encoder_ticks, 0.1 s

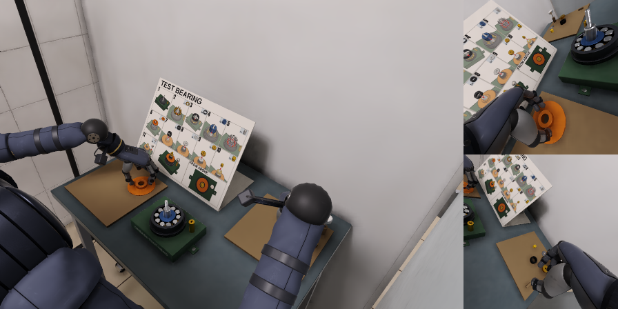R joints 8 43 18 110 58 -88 -16, 479 -412 1012, 0 0 -100, 94 35 0, 13, tips 15 27 124, 15 66 126, 7 44 74, -10 40 66, -21 39 59. L joints 31 30 -47 97 43 -60 -1, 527 85 863, 0 0 -100, -71 71 0, 43, tips 15 -18 125, 24 -75 126, 7 -76 125, -10 -40 66, -21 -39 59. Torso joints 780. Base. Camera 20 -510 1568, 70 37 -62, 51 -86 6
2134,2533,2250,3294,2704,1044,1864,13,15,27,124,15,66,126,7,44,74,-10,40,66,-21,39,59,2399,2386,1510,3146,2535,1367,2037,43,15,-18,125,24,-75,126,7,-76,125,-10,-40,66,-21,-39,59,780,0,0,2048

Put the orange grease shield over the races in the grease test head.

2134,2533,2250,3294,2704,1044,1864,13,15,27,124,15,66,126,7,43,73,-10,40,65,-21,39,59,2393,2385,1508,3137,2532,1378,2032,42,15,-18,125,24,-75,126,7,-76,125,-10,-41,66,-21,-39,59,780,0,0,2048
